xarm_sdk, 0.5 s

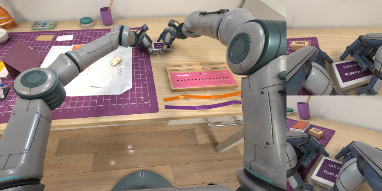R 743 -126 771, 0 50 -87, 100 1 1, 51, tips 15 -1 122, 15 95 121, 6 36 87, -9 31 78, -18 32 70. L 743 -88 763, 2 -68 -74, -100 -2 0, 51, tips 17 1 122, 15 -95 121, 6 -36 87, -9 -32 78, -19 -32 70. Camera 122 -4 1192, 59 -3 -81, -6 -100 0
right.set_servo_cartesian([743.0, -126.3, 770.7, 179.5, -30.0, 91.1])
right.set_gripper_position(469)
right.move_thumb(15.0, -0.7, 122.0)
right.move_index(15.3, 95.4, 120.7)
right.move_middle(6.5, 35.9, 86.7)
right.move_ring(-8.6, 31.5, 77.8)
right.move_little(-18.5, 32.0, 70.2)
left.set_servo_cartesian([743.0, -88.1, 762.5, -179.8, -42.5, -88.8])
left.set_gripper_position(470)
left.move_thumb(17.1, 0.7, 121.9)
left.move_index(15.2, -95.4, 120.7)
left.move_middle(6.5, -36.2, 87.1)
left.move_ring(-8.8, -31.6, 77.9)
left.move_little(-18.5, -32.1, 70.3)

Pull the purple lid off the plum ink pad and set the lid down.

right.set_servo_cartesian([743.5, -126.6, 770.5, 179.5, -30.1, 91.0])
right.set_gripper_position(336)
right.move_thumb(15.0, 11.3, 122.0)
right.move_index(15.3, 90.4, 121.7)
right.move_middle(6.5, 35.6, 86.7)
right.move_ring(-8.6, 31.5, 77.3)
right.move_little(-17.3, 32.3, 70.6)
left.set_servo_cartesian([742.9, -89.6, 759.3, -179.5, -42.4, -89.0])
left.set_gripper_position(479)
left.move_thumb(10.4, 1.6, 122.1)
left.move_index(15.1, -95.4, 120.6)
left.move_middle(6.5, -35.9, 87.3)
left.move_ring(-8.8, -31.6, 77.3)
left.move_little(-17.3, -32.5, 70.3)
